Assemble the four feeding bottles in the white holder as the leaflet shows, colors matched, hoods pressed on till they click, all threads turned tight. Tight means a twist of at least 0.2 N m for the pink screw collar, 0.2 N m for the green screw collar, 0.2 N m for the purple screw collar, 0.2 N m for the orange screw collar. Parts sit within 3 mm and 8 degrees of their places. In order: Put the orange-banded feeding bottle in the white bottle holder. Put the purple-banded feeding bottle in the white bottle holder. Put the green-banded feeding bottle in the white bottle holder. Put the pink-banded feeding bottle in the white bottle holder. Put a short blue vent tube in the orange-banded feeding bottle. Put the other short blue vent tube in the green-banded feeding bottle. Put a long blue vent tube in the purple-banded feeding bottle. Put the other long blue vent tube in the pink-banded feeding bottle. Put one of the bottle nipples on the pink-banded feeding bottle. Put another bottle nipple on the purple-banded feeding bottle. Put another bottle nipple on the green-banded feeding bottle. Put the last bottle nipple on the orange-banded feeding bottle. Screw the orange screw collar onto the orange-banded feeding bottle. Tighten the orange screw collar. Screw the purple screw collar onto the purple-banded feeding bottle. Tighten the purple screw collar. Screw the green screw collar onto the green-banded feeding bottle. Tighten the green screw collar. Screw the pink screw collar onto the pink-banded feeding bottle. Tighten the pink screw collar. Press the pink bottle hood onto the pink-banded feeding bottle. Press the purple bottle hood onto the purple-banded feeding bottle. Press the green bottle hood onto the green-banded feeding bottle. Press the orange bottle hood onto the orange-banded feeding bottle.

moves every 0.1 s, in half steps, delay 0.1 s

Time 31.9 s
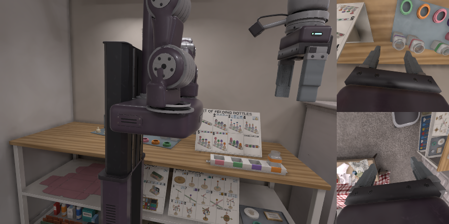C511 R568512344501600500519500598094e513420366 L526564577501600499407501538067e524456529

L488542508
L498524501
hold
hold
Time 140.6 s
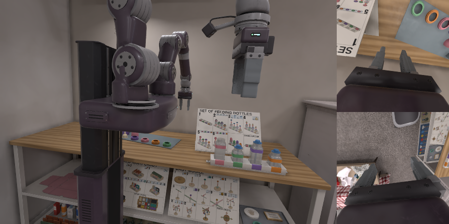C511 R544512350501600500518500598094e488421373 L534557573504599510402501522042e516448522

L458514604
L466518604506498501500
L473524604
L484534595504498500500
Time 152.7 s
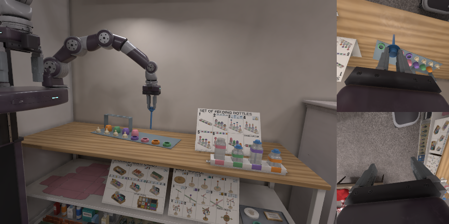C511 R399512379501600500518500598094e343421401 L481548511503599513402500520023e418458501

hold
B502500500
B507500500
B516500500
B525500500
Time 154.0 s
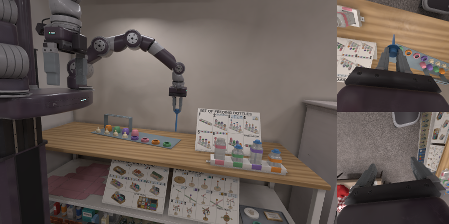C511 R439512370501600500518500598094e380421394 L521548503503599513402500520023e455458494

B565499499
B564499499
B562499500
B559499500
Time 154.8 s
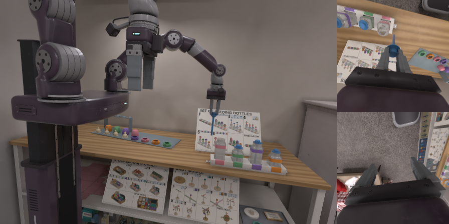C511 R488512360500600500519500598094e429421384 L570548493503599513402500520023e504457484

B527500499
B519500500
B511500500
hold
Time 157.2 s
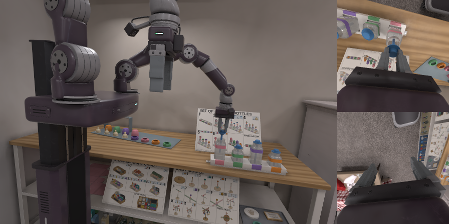C511 R498512358501600500519500598094e442421381 L581572491503599513402500519023e524473481

hold
hold
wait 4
L497512499
L496526500
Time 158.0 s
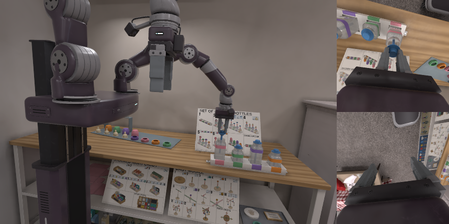C511 R498512358501600500519500598094e442421381 L581573490503599513402500519023e524473481

L496532500
L497530499
L499524498
L499516498
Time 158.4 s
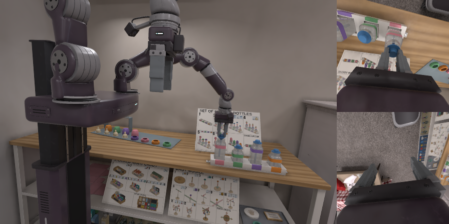C511 R498512358501600500519500598094e442421381 L581579491502599513402500519023e525478481

L497508499
hold
hold
hold
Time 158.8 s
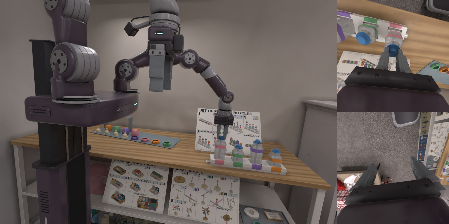C511 R498512358501600500519500598094e442421381 L581581490503599513402501519023e526480481

L498500501500500500533
hold
hold
L497498499
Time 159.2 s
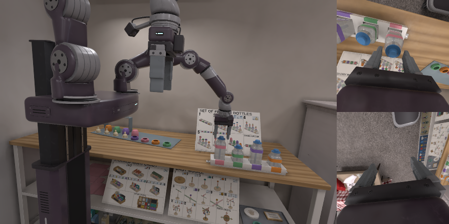C511 R498512358500600500519500598094e442421381 L581582490503599513402500519056e526480481

L496494500
L490474504
L482454509
L458446524498500501500
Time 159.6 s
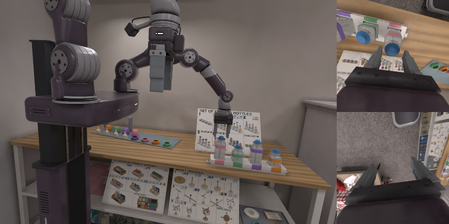C511 R498512358500600500519500598094e442421381 L580578491503599513402501519056e525478481

L430452540498500504500
L414460550
L407470555498502504500
L403478557
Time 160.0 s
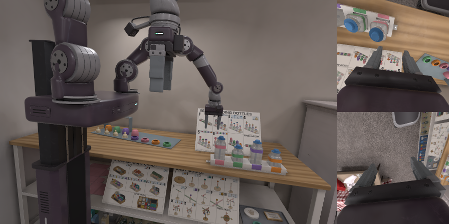C511 R498512358500600500519500598094e442421381 L566569499502599512402500520056e518463486

L402482558499500506500
L402486558499500506500
L402490558
L402492558498500504500
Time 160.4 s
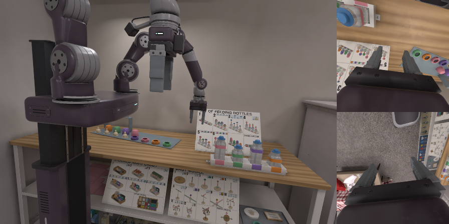C511 R498512358500600500519500598094e442421381 L546566511501599510402499521056e508453493

L399494557
L400496559499500506500
L402498558
L401500556499500506500
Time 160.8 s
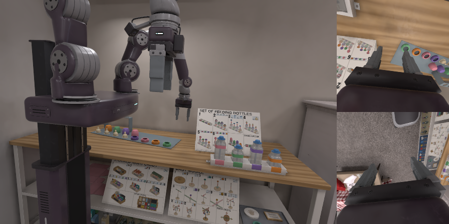C511 R498512358500600500519500598094e442421381 L525565523499600508402497521056e498447501

L401500556498500504500
L402500558498500504500
L402504558
L402504558499500503500
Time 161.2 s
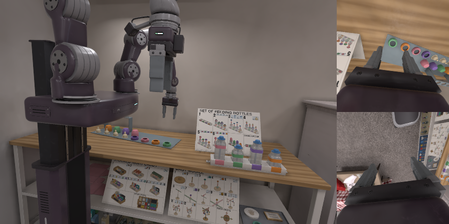C511 R498512358501600500519500598094e442421381 L505566534497600506402496521056e488445511

L403506557498500504500
L403506557
L403508557498500504500
L402510558
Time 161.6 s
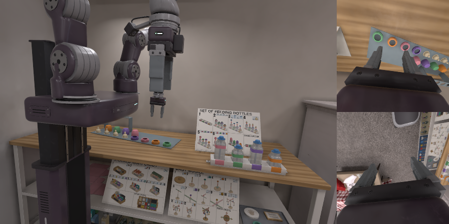C511 R498512358501600500519500598094e442421381 L485568546496600504402496522056e476445521

L403510560499500503500
L403512557499500503500
L403514557499500503500
L403516557498500501500
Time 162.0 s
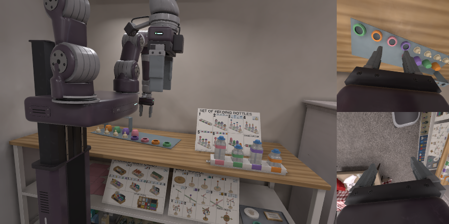C511 R498512358501600500519500598094e442421381 L464571558496600502403496522056e463448531

L404516559
L404520559500500500500
L404522559
L405526556500502500500
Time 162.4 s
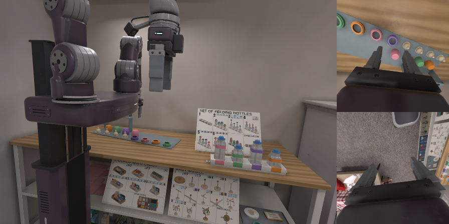C511 R498512359501600500519500598094e442421381 L445575570497600500403497522056e449453539

L407528555
L408532554500500500500
L410538553500500500500
L413546553502502499500
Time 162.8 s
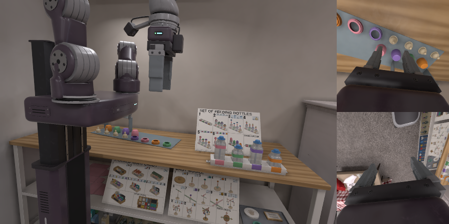C511 R498512359501600500519500598094e442421381 L425581581499600499403499523056e436463544

L418554550502500499500
L433562540502500499500
L449568528
L472562516
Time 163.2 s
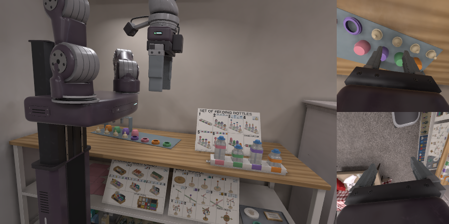C511 R497512359501600500519500598094e442421381 L410593590501600499403501524056e425480549

L490548504
L499526498
hold
hold
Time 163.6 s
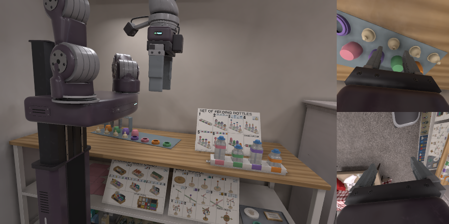C511 R497512359501600500519500598094e442421381 L407602592500600499403500524056e423491550

L500498500
hold
hold
hold
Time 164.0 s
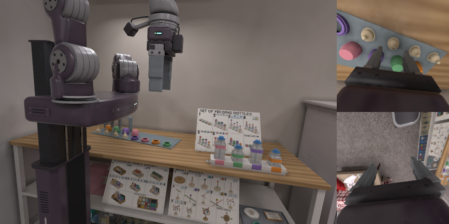C511 R497512359501600500519500598094e442421381 L407602592500600500403500524056e423491550

hold
L502498496
L504498495
hold
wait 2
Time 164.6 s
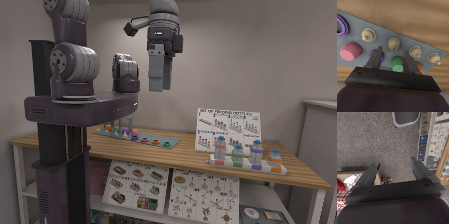C511 R497512359501600500519500598094e442421381 L408602591500600500403500524056e423491550

L501514497
L501532497
L500540496
L501538497
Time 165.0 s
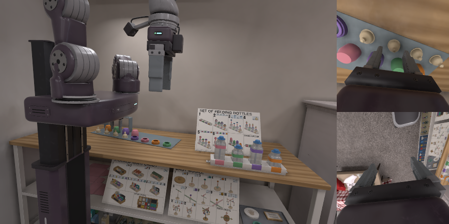C511 R497512358501600500519500598094e442421381 L407607591500600500403500524056e423494550

L501534497
L501530497
L501522497
L502514499
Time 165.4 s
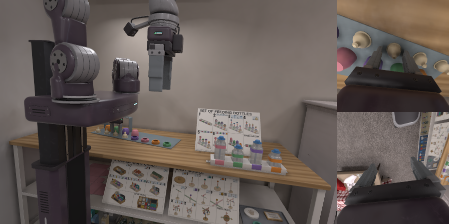C511 R497512359501600500519500598094e442421381 L407614591500600499403500524056e423502550

L502506499
hold
hold
hold
L501496497500500500475
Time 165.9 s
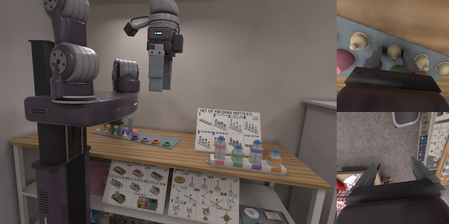C511 R497512359501600500519500598094e442421381 L407616591500600500403500524056e423504550

hold
L502498499
hold
L503482498
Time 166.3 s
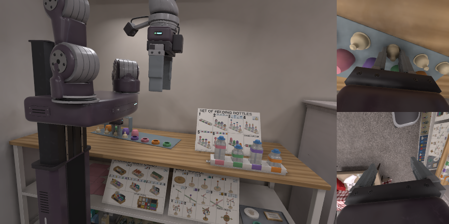C511 R497512359501600500519500598094e442421381 L407616591500600500403500524034e423504550

L507454493502500499496
L525430484
L549422469
L567424457
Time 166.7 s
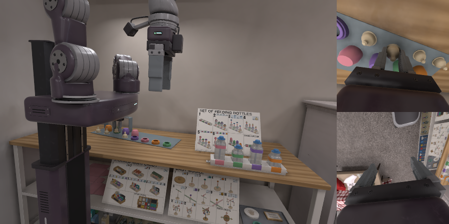C511 R497512359501600500519500598094e442421381 L410608590500600501403500524034e424494550

L579432449
L585442448
L589448446
L589454443
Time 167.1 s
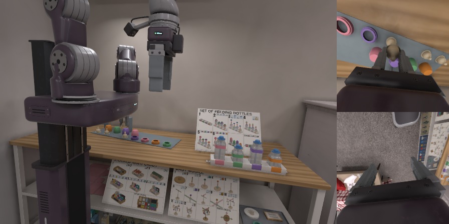C511 R498512358501600500519500598094e442421381 L425594581500600501403500523034e433475548

L589458443
L591460442
L593462441
L593466441
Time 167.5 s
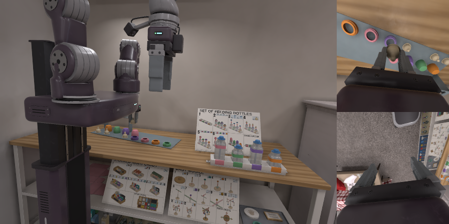C511 R498512359501600500519500598094e442421381 L446584569500600501403500523034e446463544

L594468443
L594468443
L594470440
L594472440
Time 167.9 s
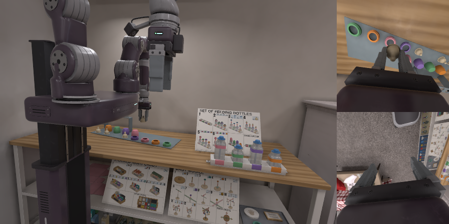C511 R498512359501600500519500598094e442421381 L466577558500600501403499524034e460454537

L594474440
L594476440
L594476440
L596478441
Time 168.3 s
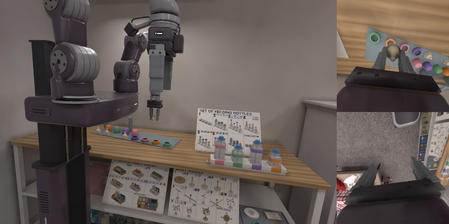C511 R498512358501600500519500598094e442421381 L483573547500600501403499523034e474449528

L596480441
L596480441
L596480441
L594482440
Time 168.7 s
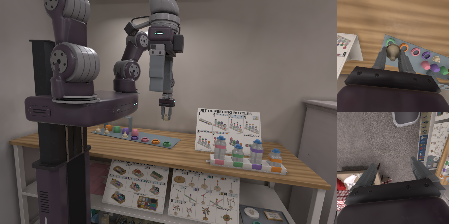C511 R498512358501600500519500598094e442421381 L506568534500600501403499523034e487446517

L594484440
L597486440
L597488440
L596488441
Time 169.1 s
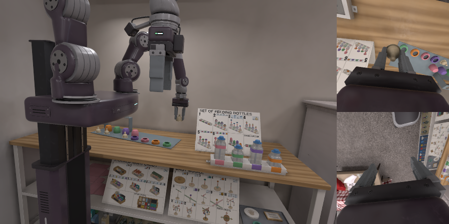C511 R498512358501600500519500598094e442421381 L523565524500600501403499523034e497446507

L594490440
L594492440
L597494440
L597496440
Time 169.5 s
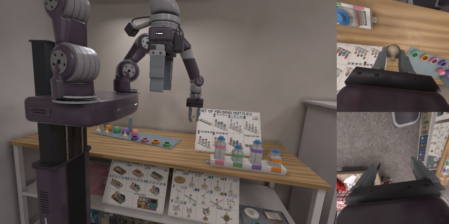C511 R498512358501600500519500598094e442421381 L546563511500600501403499524034e506449498

L594500440
L594506440
L596512441
L587520447
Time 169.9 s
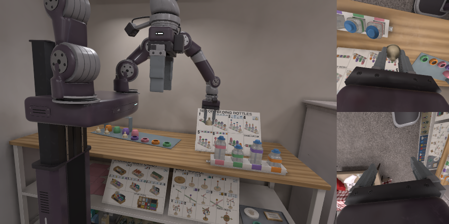C511 R498512358501600500519500598094e442421381 L566564499499600500403499524034e516457491

L574532453
L552538467499500498500
L527540483
L508532495
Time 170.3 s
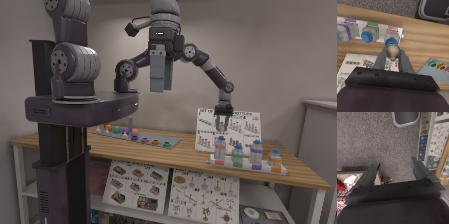C511 R498512358501600500519500598094e442421381 L580570491499600500403499523034e524471486

L501516497
hold
hold
hold
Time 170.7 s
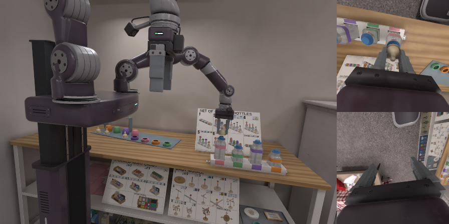C511 R498512358501600500519500598094e442421381 L581574490500600500403500524034e526475485

hold
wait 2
L495498503
hold
hold
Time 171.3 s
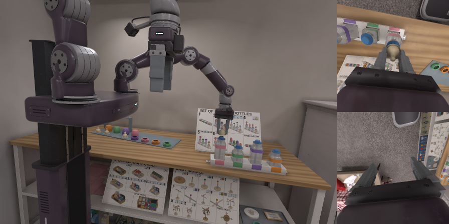C511 R498512358501600500519500598094e442421381 L581574491500600500403500524034e526475485

hold
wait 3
L496506498
L497514495
L498520497
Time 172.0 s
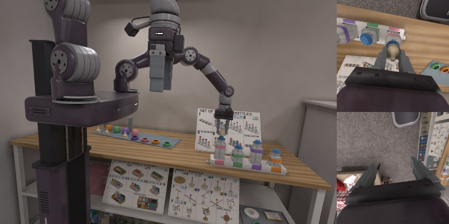C511 R498512358501600500519500598094e442421381 L581576491500600500403500524034e526475486

L499518498
L497518499
L496514500
hold
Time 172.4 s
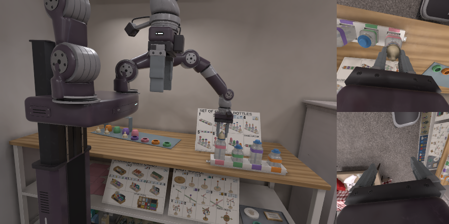C511 R498512358501600500519500598094e442421381 L581580490500600500403500524034e527479485

hold
hold
hold
L500500500500500500522
hold
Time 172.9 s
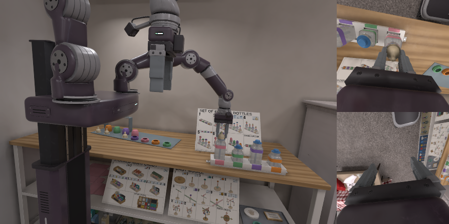C511 R498512358501600500519500598094e442421381 L580580490500600500403500524034e527479485

hold
L497498499
L496480500
L496452500
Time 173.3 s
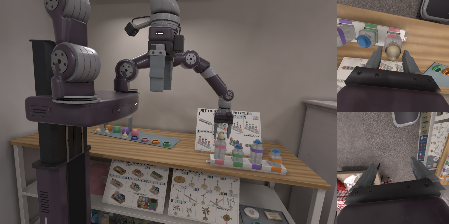C511 R498512358501600500519500598094e442421381 L581580490500600500403500524056e527479485

L485432507
L467426519
L444434535
L424446548
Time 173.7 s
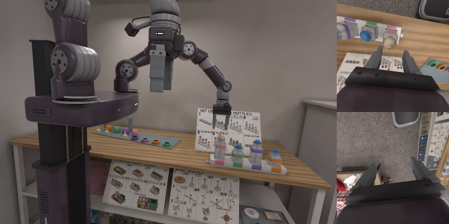C511 R498512358500600500519500598094e442421381 L576567493501600500403501524056e523468486

L409460558
L404470561
L402480562
L402486562501498502500
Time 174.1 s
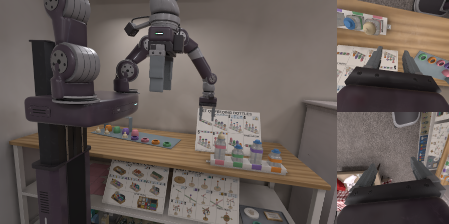C511 R498512358500600500519500598094e442421381 L561560503501600500403501524056e512453492

L400490563
Re500502500 L400494563e456466540
L400498563
L400500563
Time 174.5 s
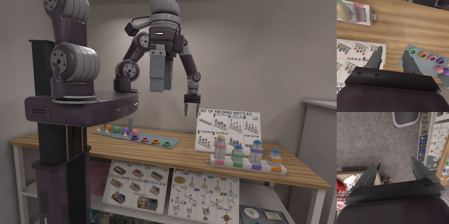C511 R498512358500600500519500598094e442421381 L538558518501600500403501523056e502445500

L400502563
L399504562501498502500
L400506563
L402508562
